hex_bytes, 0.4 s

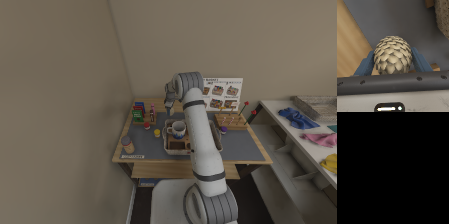R 15 659 684, 0 100 0, -32 0 -95, 70. Base. Camera 748, 0 70 71, 100 0 0

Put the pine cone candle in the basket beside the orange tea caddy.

BC28F753F7FF80A97B752800800800
